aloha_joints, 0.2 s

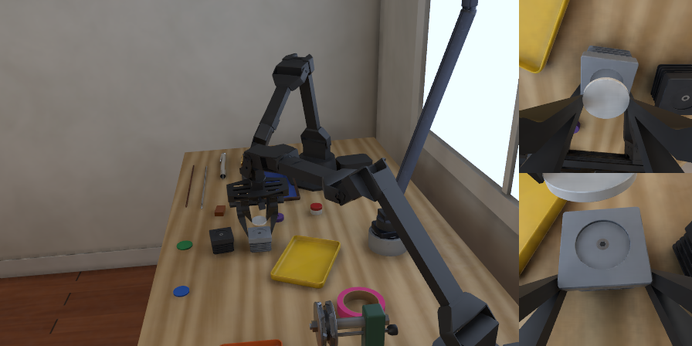R joints 44 14 121 60 27 89, 321 -108 30, 6 61 -79, 99 -11 -1, 59. L joints 61 43 50 10 72 -33, 324 -70 100, -2 -31 -95, 100 -4 -1, 37. Camera 456 1008 689, -12 -91 -40, -99 16 -6
[1.060, 0.743, 0.878, 0.175, 1.256, -0.578, 0.56, 0.765, 0.252, 2.108, 1.052, 0.472, 1.562, 0.90]

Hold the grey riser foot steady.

[1.064, 0.752, 0.877, 0.170, 1.242, -0.562, 0.53, 0.765, 0.252, 2.108, 1.052, 0.472, 1.562, 0.83]
